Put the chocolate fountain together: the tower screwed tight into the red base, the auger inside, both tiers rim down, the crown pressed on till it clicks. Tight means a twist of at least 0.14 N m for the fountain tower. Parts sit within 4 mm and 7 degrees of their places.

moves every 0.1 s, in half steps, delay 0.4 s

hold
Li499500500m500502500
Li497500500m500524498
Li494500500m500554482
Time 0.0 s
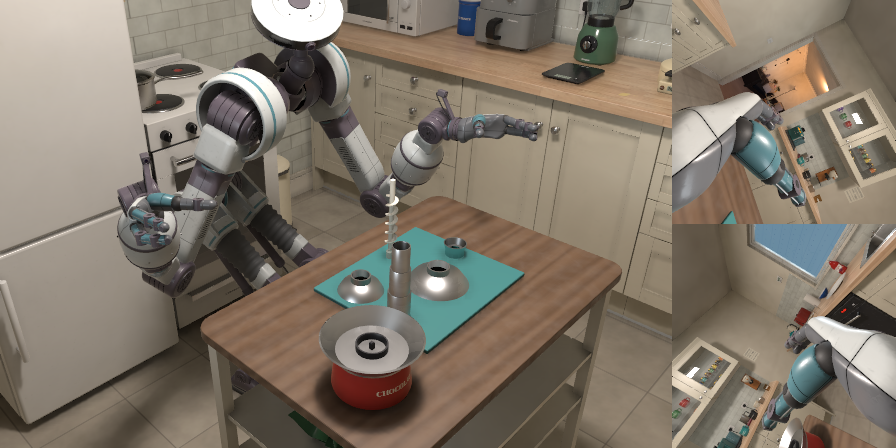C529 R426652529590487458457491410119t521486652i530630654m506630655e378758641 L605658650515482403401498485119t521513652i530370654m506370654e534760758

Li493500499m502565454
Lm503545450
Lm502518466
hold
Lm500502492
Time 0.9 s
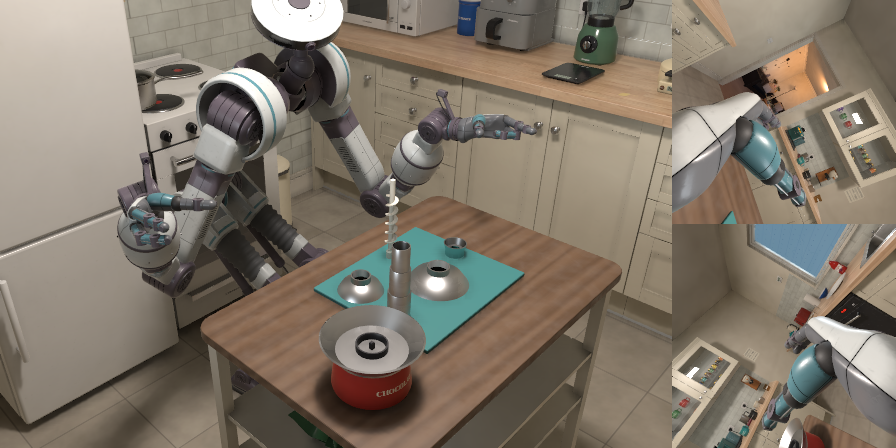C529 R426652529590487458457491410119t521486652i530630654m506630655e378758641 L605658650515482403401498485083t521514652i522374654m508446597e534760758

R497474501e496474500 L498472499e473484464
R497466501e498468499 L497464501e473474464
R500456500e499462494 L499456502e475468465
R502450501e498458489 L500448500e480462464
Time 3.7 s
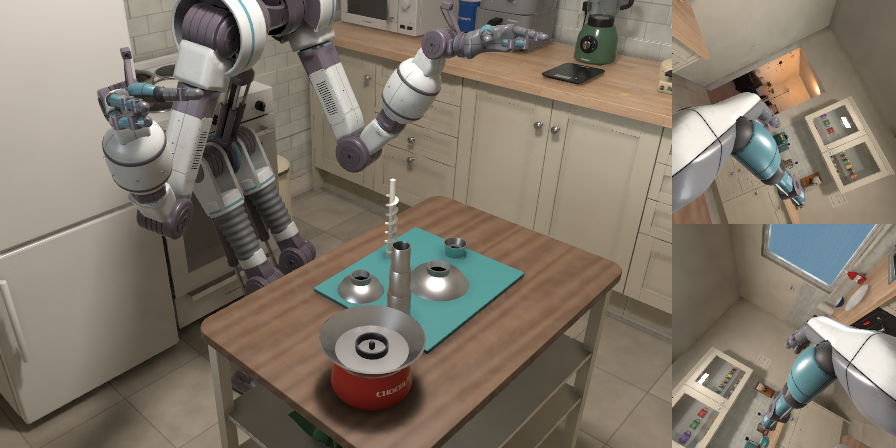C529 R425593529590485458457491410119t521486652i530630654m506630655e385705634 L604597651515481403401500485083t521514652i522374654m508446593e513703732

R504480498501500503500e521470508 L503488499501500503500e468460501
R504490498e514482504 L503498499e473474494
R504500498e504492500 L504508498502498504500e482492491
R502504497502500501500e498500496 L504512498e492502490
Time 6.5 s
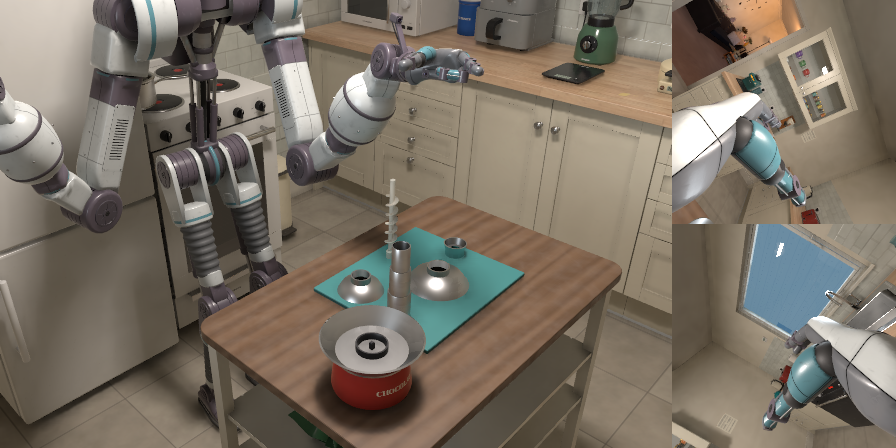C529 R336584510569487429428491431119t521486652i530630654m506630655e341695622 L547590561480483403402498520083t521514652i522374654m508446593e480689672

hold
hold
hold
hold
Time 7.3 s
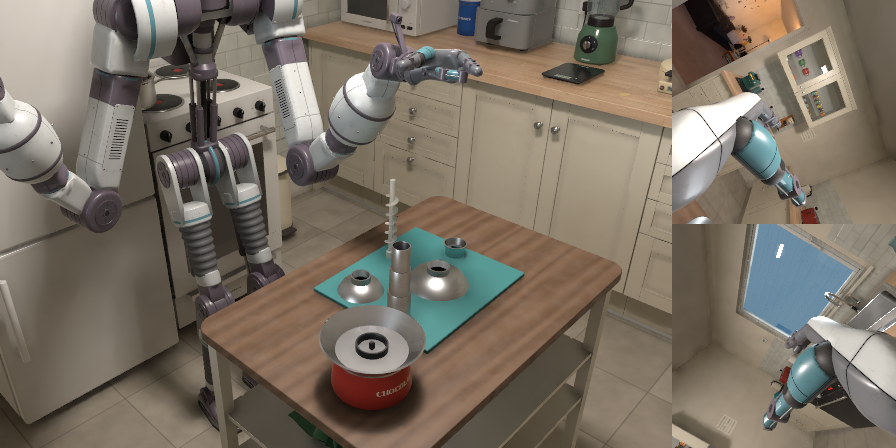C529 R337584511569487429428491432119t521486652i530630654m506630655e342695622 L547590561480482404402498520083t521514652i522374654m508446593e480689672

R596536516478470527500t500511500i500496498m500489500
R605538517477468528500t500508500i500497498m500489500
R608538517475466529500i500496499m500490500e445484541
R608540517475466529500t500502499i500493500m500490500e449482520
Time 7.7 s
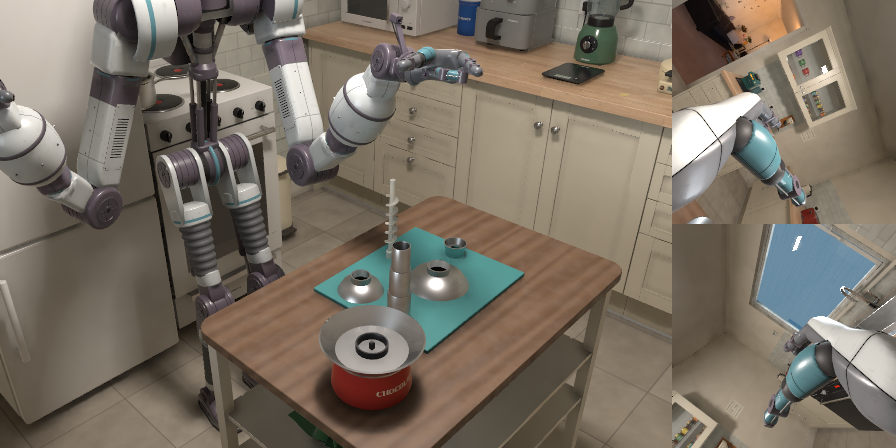C529 R350589513579490440440476424106t521494653i530619657m506622654e338696632 L547590561480483404402498520083t521514652i522374654m508446593e480689672

R608540517476466530500t500506500i500490500m500490500e460484500
R611540516476466530500t500509500i500490500m500495500
R612534517476466530500t500511500i500490500m500495500
R615538516478466531500t500510500i500495500m500496500
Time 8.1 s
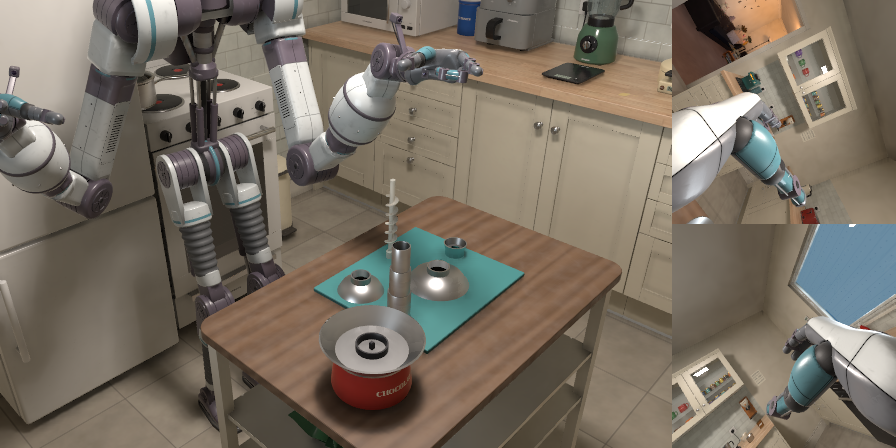C529 R374598518592501462467451419087t521502653i530612655m506608654e328693641 L547590561480482404402498520083t521514652i522374654m508446593e480689672

R615536516478464531500t500503500i500496500
R614536518476464530500t500503500
R614536518476466530500i500497500m500499500
R617536517475466532500t501510499i500493499m500496499
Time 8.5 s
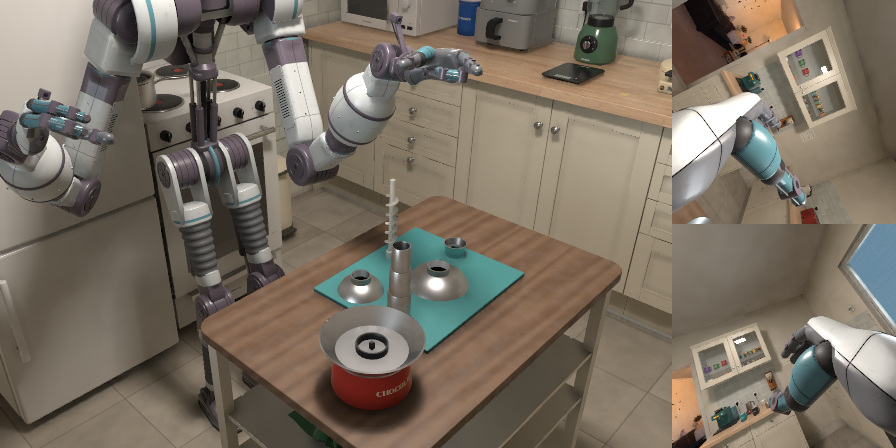C529 R398608523597517483499434425065t521514653i530600655m506600655e324691635 L547590561480482404402498520083t521514652i522374654m508446593e480689672

R619534519475466532500t500501500i501500500m500499500
R619534519477466533500i500502500m500501500
R618536520478466531500
R618536520476466530500e527460394
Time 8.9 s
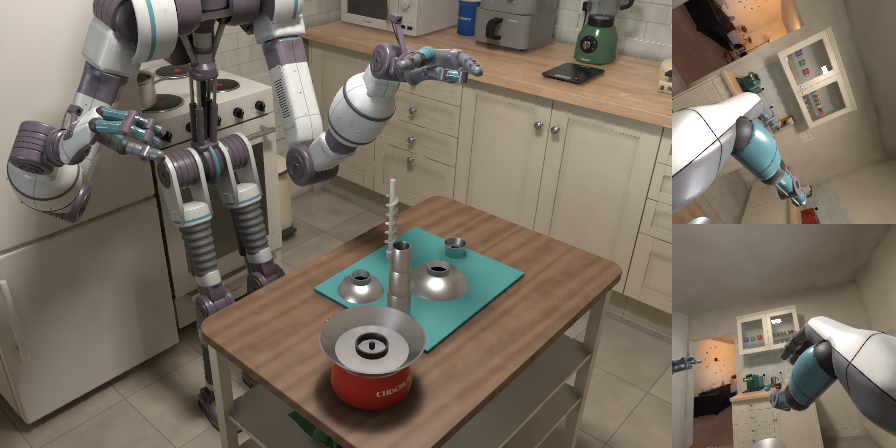C529 R423617528593537503532426441057t522519653i530596654m506597654e324687619 L547590561480482404402498520083t521514652i522374654m508446593e480689672

R619536521475466532500i500501500e540458393
R621534522475466532500
R623534523475468532500
R620536524475468532500
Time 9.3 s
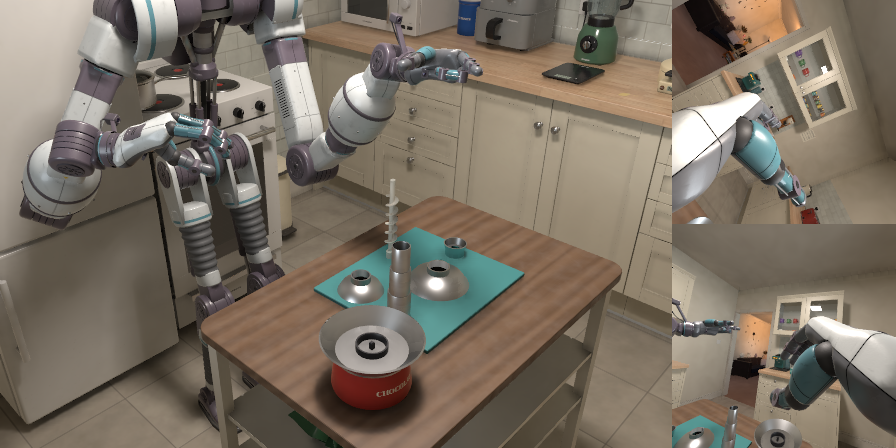C529 R447626532579559517561428466059t521518653i530598654m506598654e327680598 L547590561481482403402498520083t521514652i522374654m508446593e480689672

R620534524475466529500
R621534525475466529500e616458418
R623536526476468530500e631460429
R623536526475468532500e636456439
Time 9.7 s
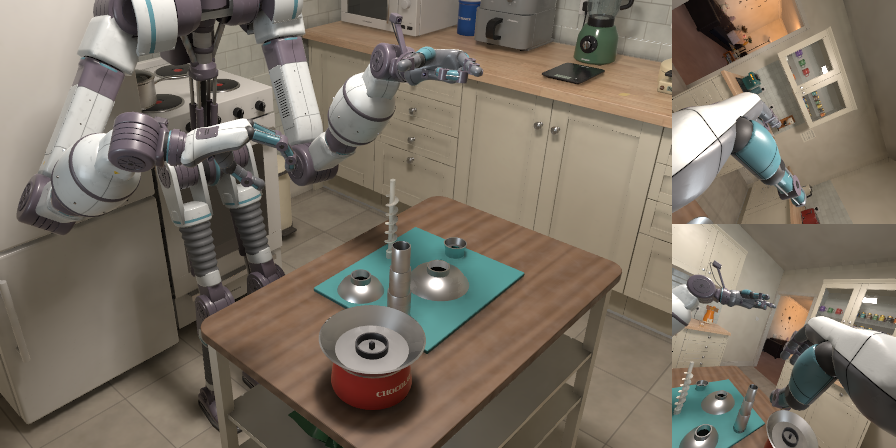C529 R472636537558578522581441495060t521518653i530598654m506598654e341669575 L547590561481482403402498520083t521514652i522374654m508446593e480689672

R622534528473468531500
R622536528475468529500
R621540530475468529500
R618542527475468529500
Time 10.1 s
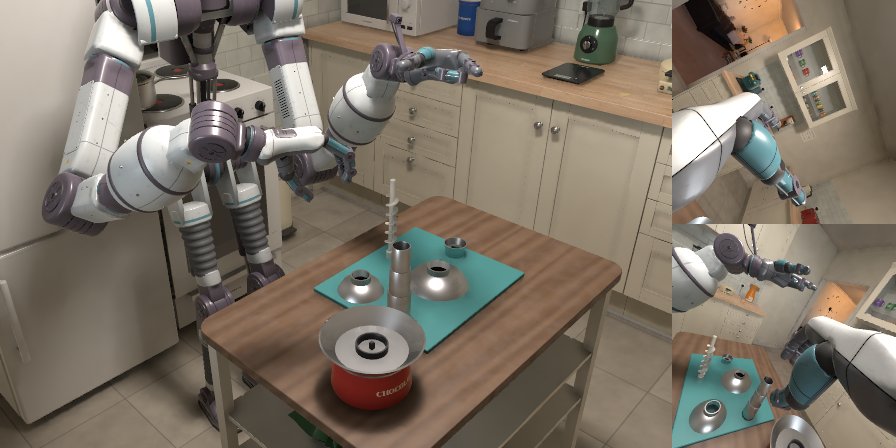C529 R496645542534592519589462525060t521518653i530598654m506598654e367661559 L547590561481482403402498520083t521514652i522374654m508446593e480689671

R598554522478474524500
R572568517482480517500
R539564510490490508500
R514546504496496502500
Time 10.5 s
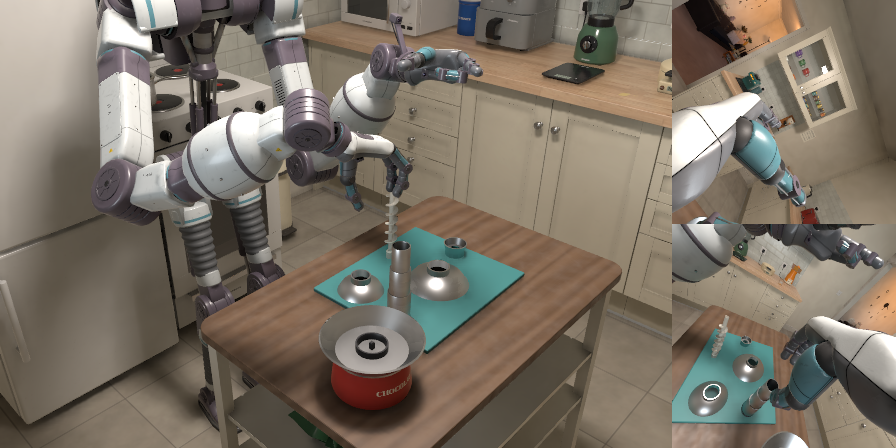C529 R521655547509599507585489552060t521518653i530598654m506598654e399649553 L547590561481482403402498520083t521514652i522374654m508446593e480689671

R500524500498500499500
R498508499
hold
hold
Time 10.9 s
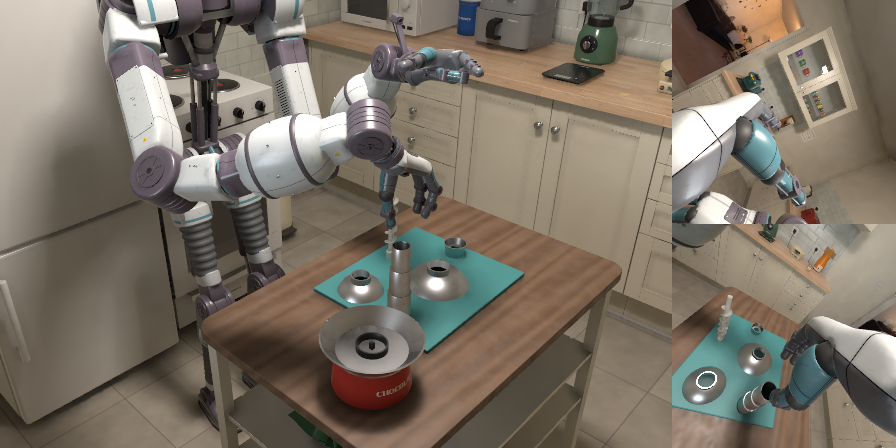C529 R531668549499600500580500560060t521518653i530598654m506598654e411646556 L548590561480482404402498520083t521514652i522374654m508446593e480689672

hold
R500500500
R502506497t500504500i500497500m500497500
R505516489t500505500i500495500m500495500
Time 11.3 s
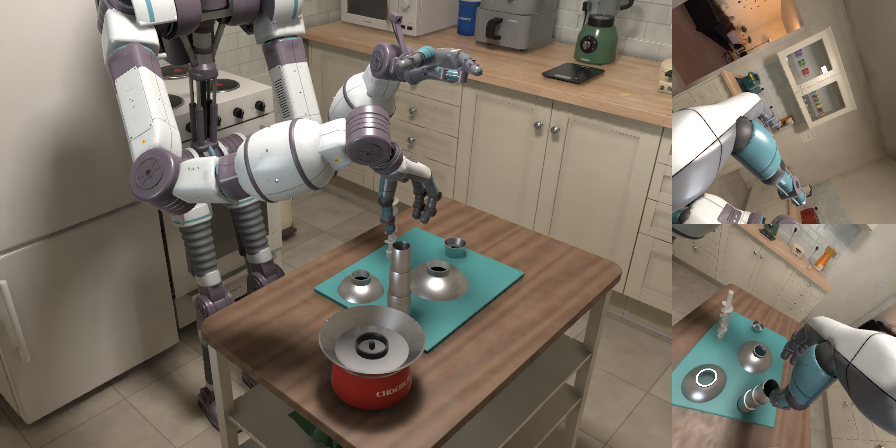C529 R530669549500600500580500560060t521518653i530598654m506598654e410647556 L547590561480482404402498520083t521514652i522374654m508446593e480689672

R507532485t500505500i500495500
R509550486t500501500i500499500m500500501
R505556492t500507499i500496500m500498500
R502544497t500501500i500499500m500498500
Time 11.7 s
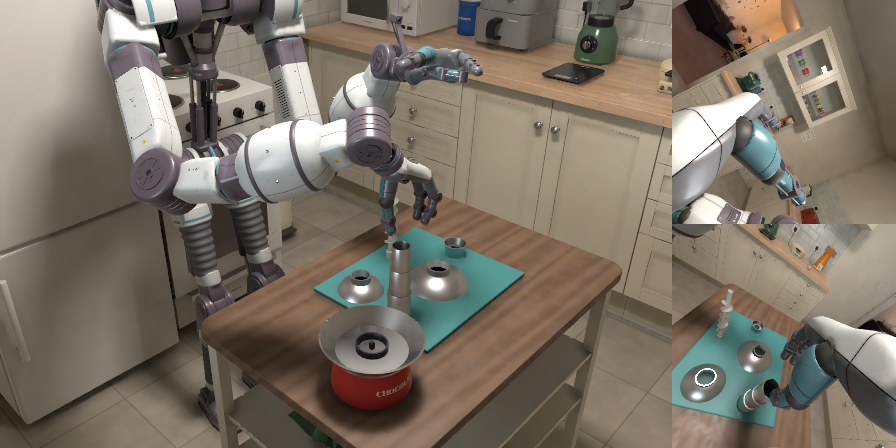C529 R531670548500600500580500560055t521521653i530596654m506596654e411647556 L547590561480482404402498520083t521514652i522374654m508446593e480689672

R500526500t500503500i500497500
Rt500499500i501500500m500499500
Ri501500500
Ri500501500
